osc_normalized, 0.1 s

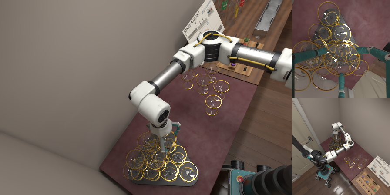R 524 -47 279, 0 0 -100, -94 33 0, 80, tips 0 -46 199, 41 24 199, -40 24 199. Base. Camera 388 194 1069, 29 -47 -83, -95 -23 -20

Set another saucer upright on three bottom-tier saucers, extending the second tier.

[0.009, -0.001, -0.036, 0.000, 0.000, 0.000, 0.26, 0.000, 0.000, 0.000, 0.000, 0.000, 0.000, 0.000, 0.000, 0.000, 0.000, 0.000, 0.000]
